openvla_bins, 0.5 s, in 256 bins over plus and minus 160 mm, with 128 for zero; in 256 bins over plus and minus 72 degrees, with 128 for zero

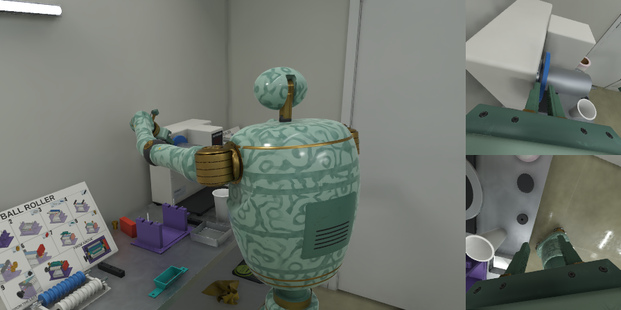R 163 88 1637, -1 96 29, 100 0 1, 56. L -287 -59 1656, 40 35 84, 87 14 -47, 15. Base. Camera 1520, -1 -96 -28

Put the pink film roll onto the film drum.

128 128 128 128 128 128 129 155 133 77 124 128 130 36 128 128 128
